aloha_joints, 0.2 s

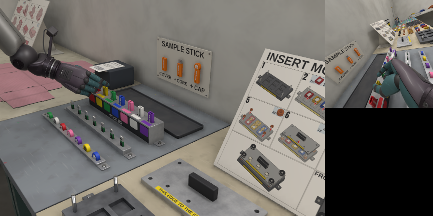R joints -55 65 -27 103 95 -42 52, 593 108 99, 86 2 -52, 4 -100 4, 13, tips 15 27 124, 15 67 125, 7 44 74, -10 40 66, -21 39 59. Torso joints 736. Base. Camera 145 -735 447, 58 70 -42, 78 -63 1
[-0.957, 1.139, -0.474, 1.802, 1.657, -0.738, 0.910, 0.13, 0.015, 0.027, 0.124, 0.015, 0.067, 0.125, 0.007, 0.044, 0.074, -0.010, 0.040, 0.066, -0.021, 0.039, 0.059, 0.736, 0.000, 0.000, 0.000]

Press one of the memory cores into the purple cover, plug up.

[-0.973, 1.054, -0.560, 1.943, 1.407, -0.638, 0.921, 0.07, 0.015, 0.031, 0.124, 0.015, 0.062, 0.125, 0.007, 0.044, 0.074, -0.010, 0.040, 0.066, -0.022, 0.039, 0.059, 0.737, 0.000, 0.000, 0.000]
